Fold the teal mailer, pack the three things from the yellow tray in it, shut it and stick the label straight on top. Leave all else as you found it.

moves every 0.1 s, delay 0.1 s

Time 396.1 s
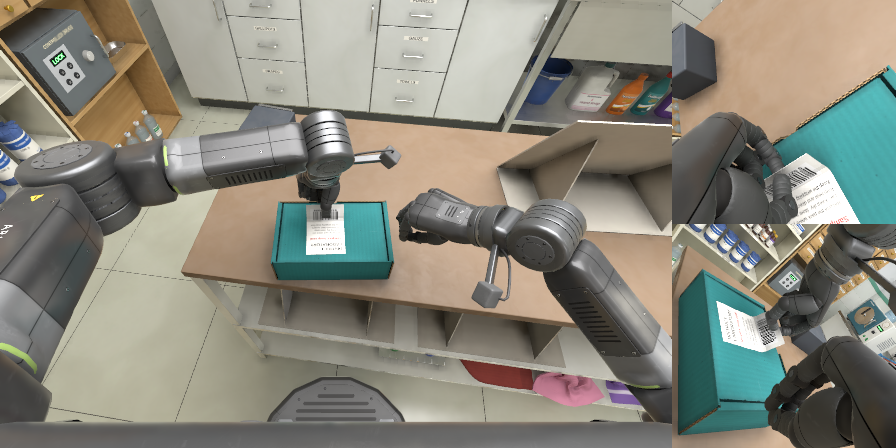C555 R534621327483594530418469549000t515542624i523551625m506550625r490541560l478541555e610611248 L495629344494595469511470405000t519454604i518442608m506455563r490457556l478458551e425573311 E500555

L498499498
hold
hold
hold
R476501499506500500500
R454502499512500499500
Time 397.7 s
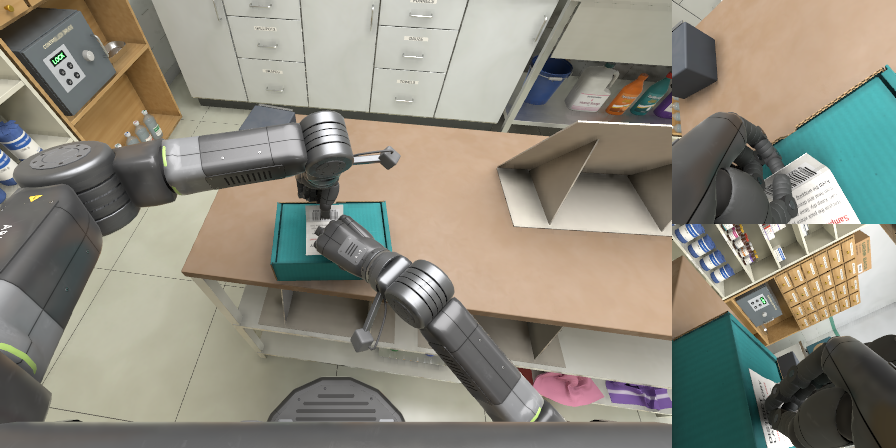C555 R498630327483578560419454537000t515543624i523551626m506550625r490541560l478541555e579629240 L494629344494595469511470405000t519454604i518442608m506455563r490457556l478458551e424573311 E500555

Rt504525488i496485494m499486492r499500500l501500499 L500499500
R500507500t505530483i495482491m498483489r499501498l501500498
Rm498484490
Rr500501497l500501498
Rl500501498
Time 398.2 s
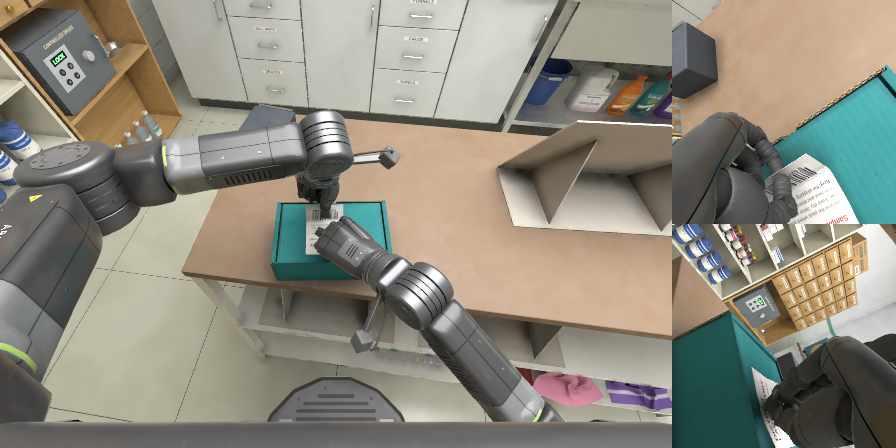C555 R498631328482577561420453537000t515547622i524550625m506549625r490542559l479541553e579629240 L494629344494595469511470405000t519454604i518442608m506455563r490457556l478458551e425573312 E500555

Rt504527485i495484492r500501498
L500499499t501492495i502508495
Ri495484492r500501499l500500499 Lt500501500i500501500
L501500498i500499500
Rt504523488i497485493m499487492r500501498l500501499 L501500498t500502500i500498500
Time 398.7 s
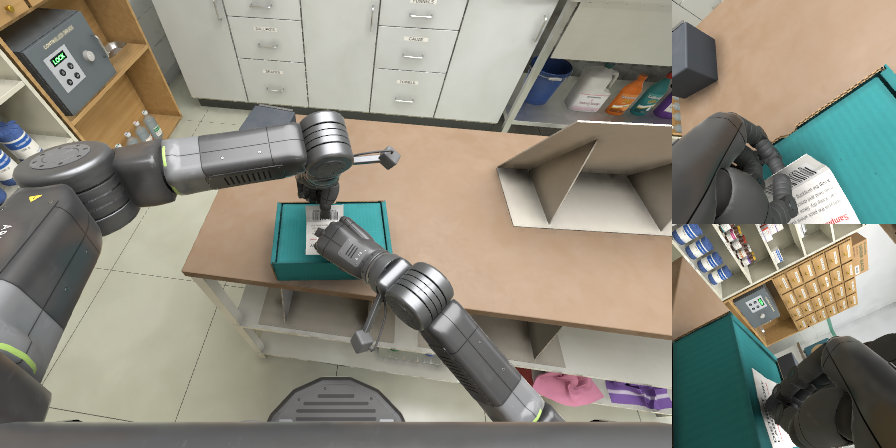C555 R498631328482578561420453537000t515548622i523551625m506549625r490543556l478542551e579629240 L494629344494595469511470405000t519455604i519442608m506455563r490457556l478458551e424573312 E500555

Rt502514493i498490496m499492496r500501498l500501498 L501500497t500501500i500499500
Rt501507496i501493498m499495498r500501498 Lt500501500i500499500
Ri502491497m500495497 L501497498t500507501i499495500m500500501r500501501l500500501
Rt503519489i496486493m500489493r500500501l501499501 L501492498t500511501i499492499m500501505r500502503l500501504
Rt504527485i495483492m499486491 L500487498t499510501i499493499m500500506r500501503l500501503
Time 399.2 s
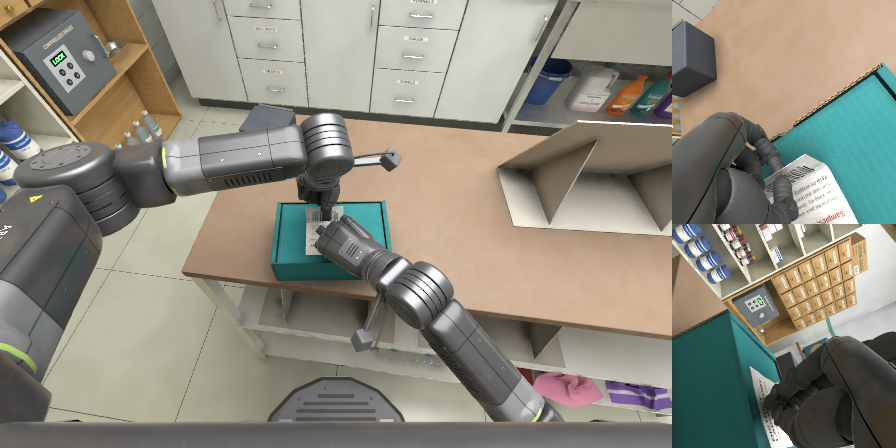C555 R498631328482577561420453537000t515547622i525551626m505549625r490544554l478543549e579629240 L495629343494595469512470405000t518458605i518439608m506455563r490457556l478458551e424573311 E500555

Ri495483491 L499483500t499507501i499496498m500500506r500501506l501502505
Ri496481491m497486492l500500501 L499481504i500500498m500500506r500501505l500500503e499487503
L499480508m500501505r500500504l500500503
L499479512i501503497r500500502l500500502
Rr500499500 L499478514i501504497r500500502
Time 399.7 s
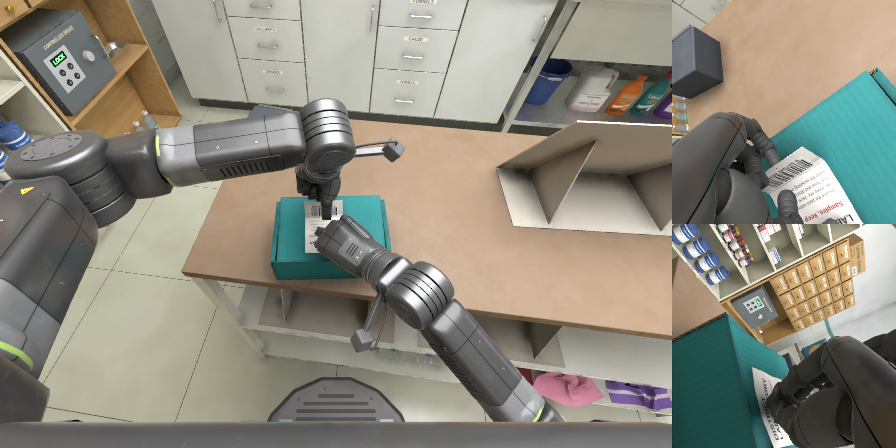C555 R497630328482577561420452536000t516549621i523553626m506548624r490544555l478542551e579629240 L495623343493595468511469406011t518469606i517430609m506456573r490459564l478460557e424569313 E500555

Rm499486491 L500477515i501505496
L500477515i501505496l501500501
L500483512i500503499
Li500502501l501501501
Rt503522488i496482492m500488493r499501499l500500499 Li500502502r500501501
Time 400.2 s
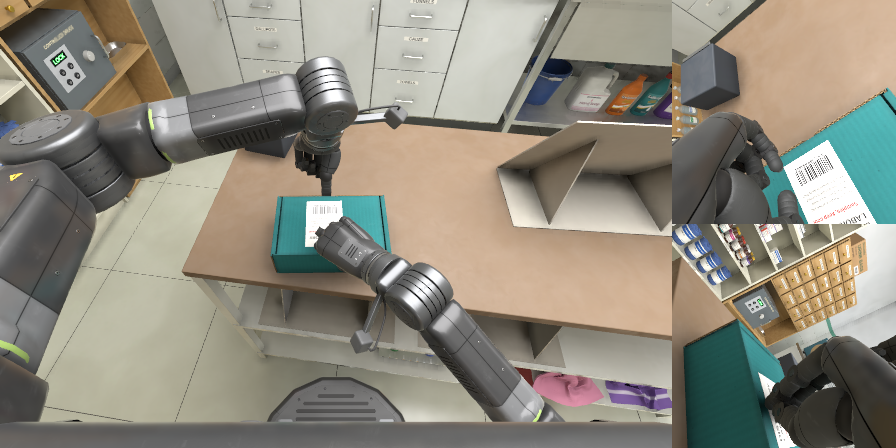C555 R497631327482577561420453537000t516550621i524553626m505548624r490543556l478542551e579629240 L495613349494595469511470405008t518469606i518435606m506457574r490459565l479460559e426564314 E500555

Rt501513493i497487495m499492496r499501498l500501498
Rt500505497i500491497m500496498
Rt500497500i502495499m502501501r500501498l500501498
Rt500494501i501497499m503503501r500500501l501500501
Rm501502501r500499503l501498503 L500500501
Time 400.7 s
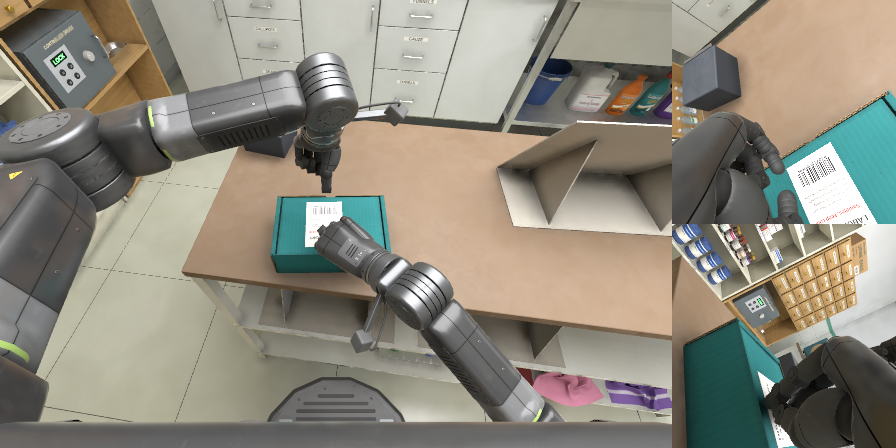C555 R498631328482577561420453537000t515548621i525553626m504547624r490544554l477543549e579629240 L495613349494595469511470405007t517469606i518437608m507457574r490460566l479461560e426564314 E500555

Rm500502501r500498505l501498504
Rl501498504 L500500501
Rt498497501r500499503
hold
Rm500502501l501500501
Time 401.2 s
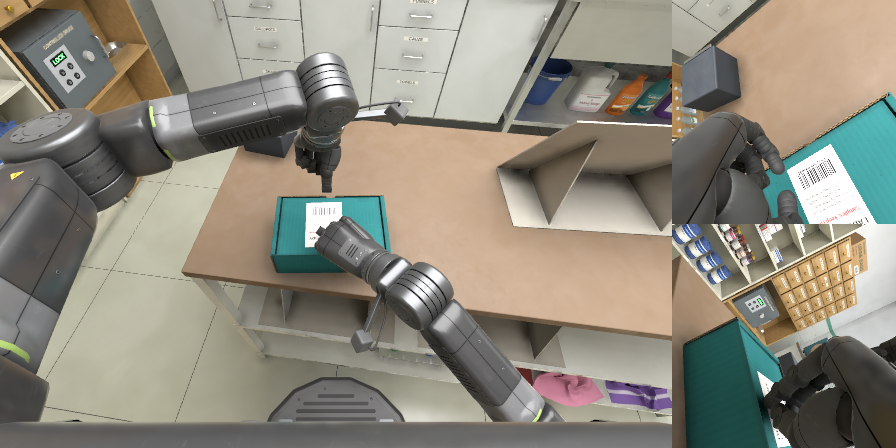C555 R498631328482577561420453537000t516546621i525553626m505548624r490542559l478540554e579629240 L495613349494595469512470405007t517469606i518437608m507457574r490460566l479461560e426564314 E500555

Rr500500501 L496499500500501500500
L477499498502505500500
R500505499497500498500t499496501 L456500497504510500500
R496498501494497498500i499496499 L444500496506514500500e440497477
R493492502489493498500 L442500494506516499500e439496471
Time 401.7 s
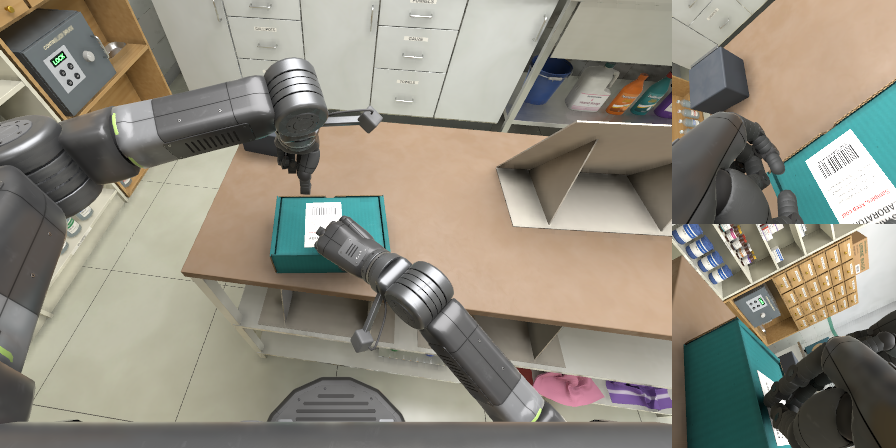C555 R497631328482579559419454537000t516546621i525554627m505548624r490542560l479540554e578629240 L483613349491596473502474404007t517469606i518437608m507457574r490460566l479461560e417564311 E500555

R495490505486490498500 L446500493506517497500e439496464
R499493507484489498500 L451501492505518494500
R501497508484489498500t499498500 L456499492504517493500
R501498509483489499500 L461500492503516492500
R501498511483490498500 L477499495502510495500
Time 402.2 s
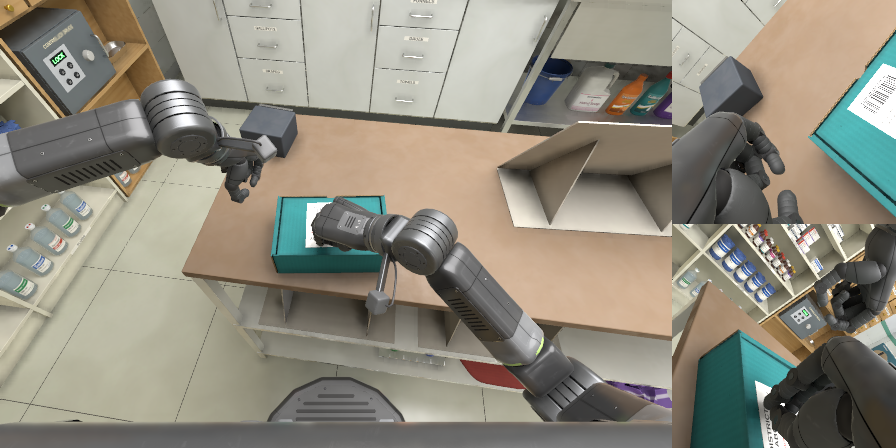C555 R496629330477591533412466532000t516545621i525552626m505548624r490542560l479540555e583624260 L458614345493599486471484406007t517469606i518437608m507457574r490460566l479461560e388563292 E500555

R502500512484491498500
R501506510489494499500
R502510508495497500500 L502499500
R501502505 L501499499500500500500
R501492505e495499506
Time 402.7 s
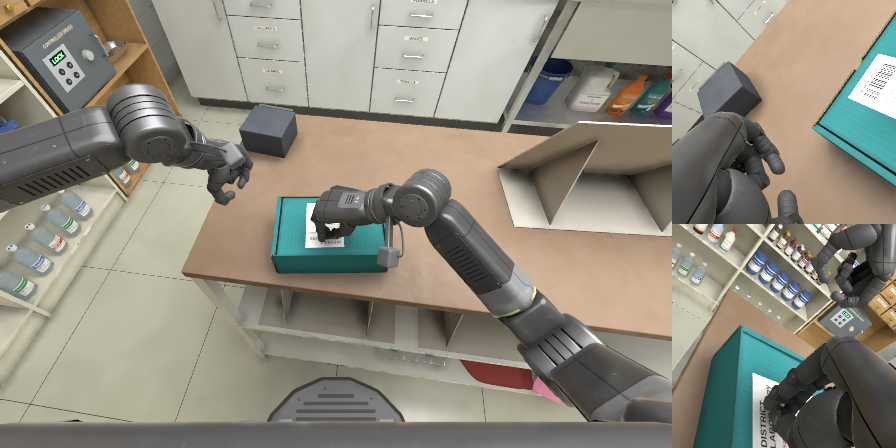C555 R496631334476596512408474528000t516544621i525551626m505549625r490542560l479540555e582618274 L454614345495599487465486407007t517469606i518437608m507457574r490460566l479461560e381563284 E500555

R500492512t500511496i497492496m499496497
R500498518t502523490i495486494m499489494r500500499
R501506516t504528486i495484492m499487492r500500498l500501498
R501509508m498487492r500501497
R501500504i496482491l500501498
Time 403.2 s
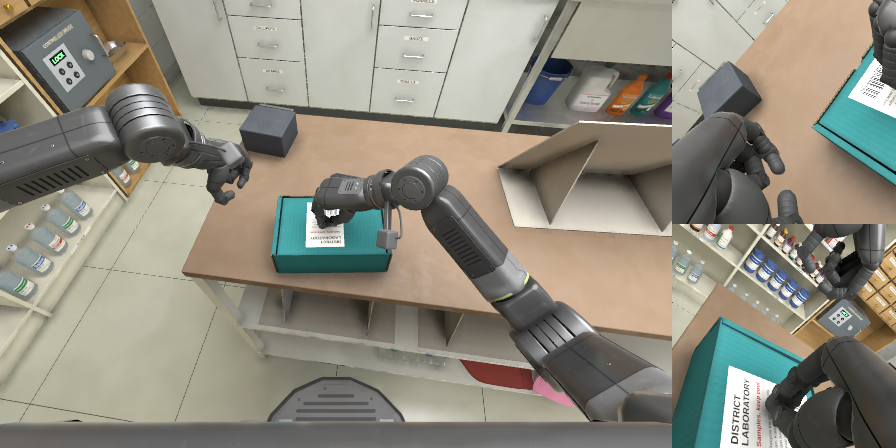C555 R496631341477596512408474528000t517547621i522552626m508548624r490542559l479541553e580617278 L454614345495599487465486407007t517469606i518437608m507457574r490460566l479461560e381563284 E500555

R501491505t503526486r500501498l500501498
R500492512t502523487i497483492m497489493r500501498
R500498518t501515492i498488495m497493496r500501498l500501498
R500506515t499506497i499493498m497497499r500501498l500501498
R501508508t498497500i500498500m499501501r500501498
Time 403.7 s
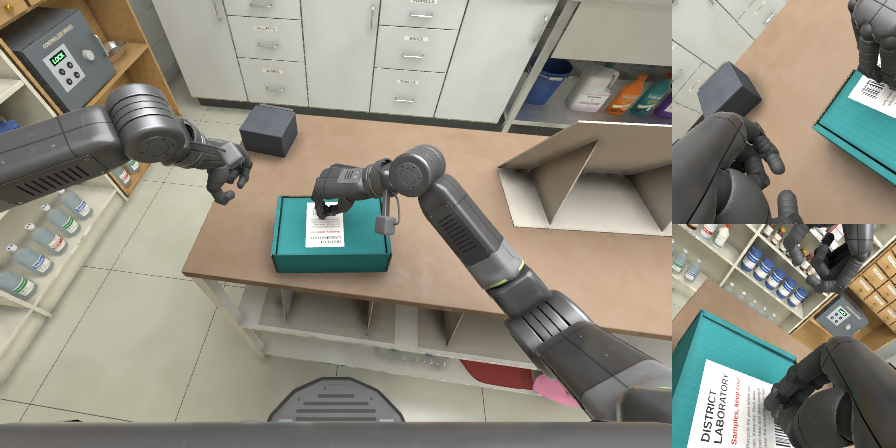C555 R496630347477596513408474528000t515549620i525551626m504547624r490543556l478542550e578615281 L454614345495599487465486407007t517469606i518437608m507457574r490460566l479461560e381563284 E500555

R501500507t499494501i500499500m502504502r500500499l501500500
R501491511m501503501r500499502l501499502
R501497512r500498504l501498504
R501506510i499499500r500498504
R502499506r500499503l500499503
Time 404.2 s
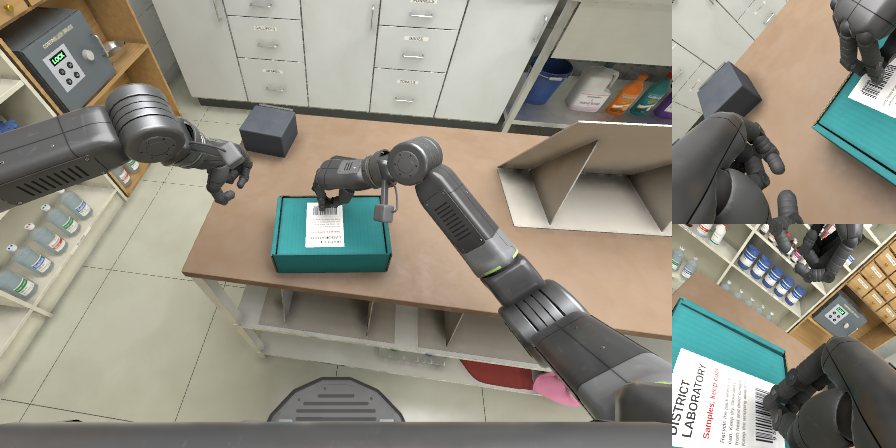C555 R496631352477596512408474528000t516545621i525551626m505548624r490542558l479541552e576613285 L454614345495599487465486407007t517469606i518437608m507457574r490460566l479461560e381563284 E500555

R507484504500500500500t498497501
R523478502499501500500t498495501i501502500m500504501r500500502l500500502
R538479500498501499500t498491502i501506501m500508502r500500503l501499504
R547484498498501499500t499487502i501506500m499513502r499501504
R549487498498500499500t500492502i501510502m500507501r500500502l501499503
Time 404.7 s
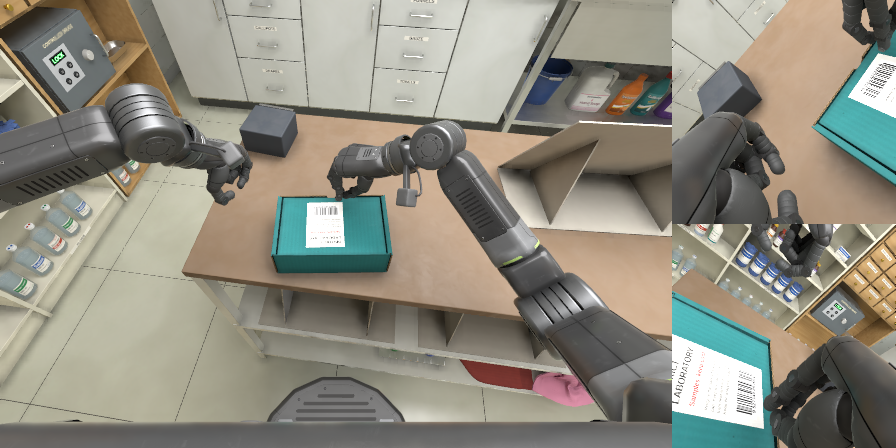C555 R506623354478597511408475529000t514539622i525552626m505554626r490542562l479540557e581610286 L454614344495599487465486407007t517469606i518437608m507457574r490460566l479461560e381563284 E500555

R549490497498500499500t500493501i499506499m501508500r500500502l500500502
R548490497498501499500t500497501i499507500m501503500
R548492496497501499500t501495500i499508499m501505499r500499501l500500501
R545493496497501499500t501497500i500506499r500499501
R529495497498500499500
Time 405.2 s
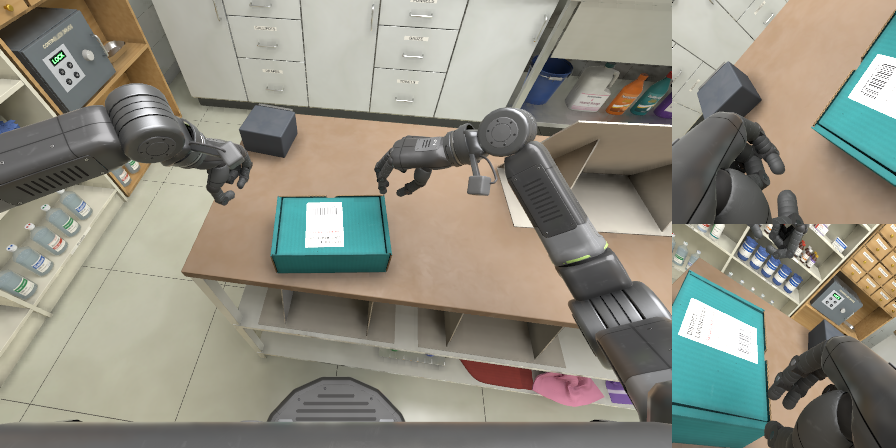C555 R531619353479598508408478532020t514529623i524564626m505564626r490541565l479539559e596606282 L454614344495599487465486407007t517469606i518437608m507457574r490460566l479461560e381563284 E500555

Rt500500501r500499501
hold
Ri499499500m501500500
hold
hold
